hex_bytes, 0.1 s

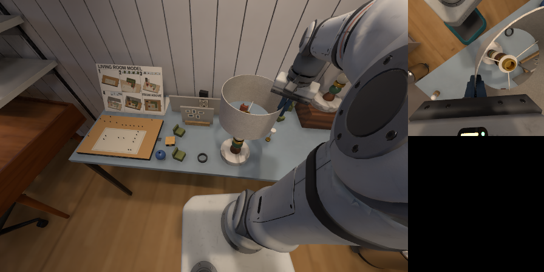R 263 368 378, 0 100 1, -82 -1 57, 2. Base. Camera 752, 0 80 60, 100 0 0

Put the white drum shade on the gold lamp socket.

8007FE834800800800FF0800800800
